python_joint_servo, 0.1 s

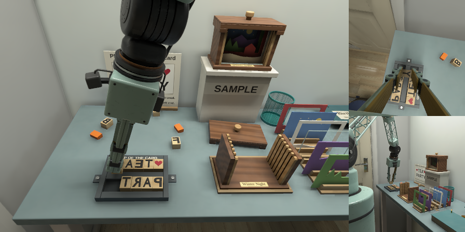R joints 41 50 99 32 23 108, 730 -523 91, 28 2 -96, 3 -100 -2, 33. Torso joints 273. Camera 618 -189 471, -6 -80 -60, -100 4 5
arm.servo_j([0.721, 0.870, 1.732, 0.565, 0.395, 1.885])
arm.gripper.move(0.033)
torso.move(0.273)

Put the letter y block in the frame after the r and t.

arm.servo_j([0.694, 0.874, 1.755, 0.586, 0.370, 1.912])
arm.gripper.move(0.025)
